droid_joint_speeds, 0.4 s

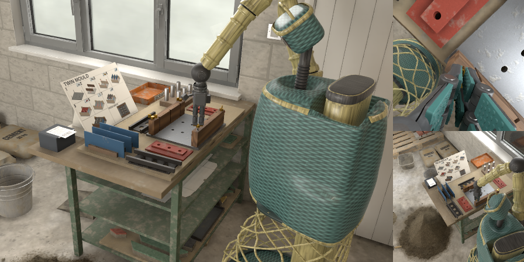R joints 158 2 30 129 -22 -35 5, 512 -15 897, 0 0 -100, 66 -75 0, 4. Torso joints 487. Base. Camera -481 1338 1654, 54 -72 -43, -79 -61 5

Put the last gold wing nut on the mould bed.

[-0.04, -0.03, -0.02, 0.01, -0.01, 0.07, 0.01, 1.00, 0.000, 0.000, 0.000, 0.000]
